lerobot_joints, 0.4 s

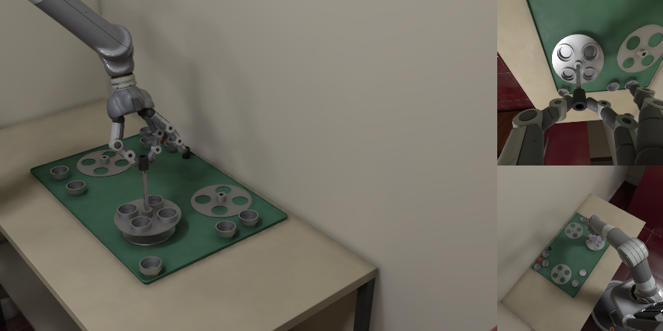R joints -35 27 -28 110 -21 46 -17, 601 27 234, 16 -28 -94, 92 38 5, 18, tips 0 -23 175, 30 96 176, 0 18 177, -30 95 176. Torso joints 841. Base. Camera 653 -1401 999, 13 86 -49, 99 -15 0
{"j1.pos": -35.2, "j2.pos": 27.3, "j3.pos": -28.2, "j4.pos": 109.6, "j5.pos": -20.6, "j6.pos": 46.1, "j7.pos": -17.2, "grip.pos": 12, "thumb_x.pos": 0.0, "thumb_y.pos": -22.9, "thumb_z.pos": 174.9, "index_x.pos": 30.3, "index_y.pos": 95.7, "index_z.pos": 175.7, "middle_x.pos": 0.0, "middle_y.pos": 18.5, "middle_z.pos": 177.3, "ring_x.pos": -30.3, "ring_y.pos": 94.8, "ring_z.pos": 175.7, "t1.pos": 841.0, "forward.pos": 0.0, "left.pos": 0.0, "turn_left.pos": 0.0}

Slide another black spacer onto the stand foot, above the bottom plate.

{"j1.pos": -34.8, "j2.pos": 29.1, "j3.pos": -27.5, "j4.pos": 110.4, "j5.pos": -19.5, "j6.pos": 43.2, "j7.pos": -15.8, "grip.pos": 2, "thumb_x.pos": 0.0, "thumb_y.pos": -7.4, "thumb_z.pos": 168.6, "index_x.pos": 30.3, "index_y.pos": 95.5, "index_z.pos": 175.9, "middle_x.pos": 0.0, "middle_y.pos": -5.0, "middle_z.pos": 166.7, "ring_x.pos": -30.3, "ring_y.pos": 94.9, "ring_z.pos": 175.7, "t1.pos": 841.0, "forward.pos": 0.0, "left.pos": 0.0, "turn_left.pos": 0.0}
